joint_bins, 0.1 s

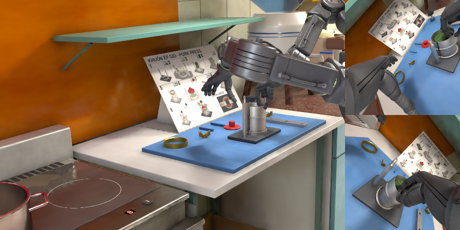R joints 130 12 -123 125 65 -65 118, 450 5 130, 12 0 -99, 99 3 12, 2, tips 13 31 104, 20 46 105, 5 45 105, -9 36 48, -18 35 44. L joints 131 64 -120 122 87 -56 37, 481 207 188, 0 0 -100, -92 40 0, 81, tips 13 31 89, 17 -110 90, 4 -111 91, -10 -111 88, -26 -104 71. Torso joints 703. Base. Camera -406 1464 533, 64 -73 -24, -76 -65 -5

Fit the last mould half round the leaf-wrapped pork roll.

128 128 128 128 129 128 127 12 128 127 128 128 129 128 128 129 128 128 128 128 128 128 128 121 123 127 117 126 133 126 255 128 124 131 128 132 131 128 133 131 128 132 131 128 128 128 128 128 128 128
